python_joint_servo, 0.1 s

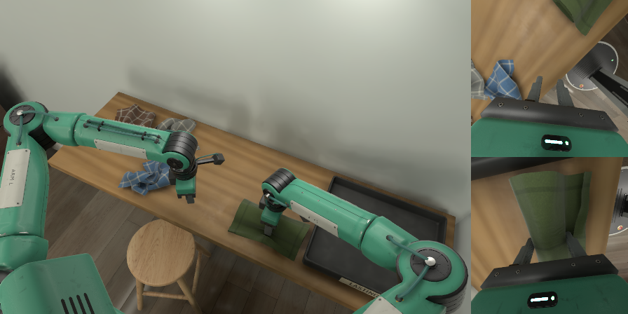R joints 106 27 -118 102 -80 68 -22, 569 -104 18, 1 -1 -100, -100 -2 -1, 65. L joints 101 40 -96 116 98 -87 16, 500 134 109, 1 -1 -100, -86 -50 0, 30. Torso joints 575. Base. Camera 133 -191 927, 53 26 -80, 44 -90 0
right.servo_j([1.847, 0.476, -2.052, 1.779, -1.402, 1.185, -0.376])
right.gripper.move(0.065)
left.servo_j([1.761, 0.692, -1.674, 2.030, 1.703, -1.514, 0.283])
left.gripper.move(0.030)
torso.move(0.575)
base.move(0.000, 0.000, 0.000)

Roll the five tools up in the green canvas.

right.servo_j([1.845, 0.475, -2.053, 1.776, -1.399, 1.186, -0.379])
right.gripper.move(0.060)
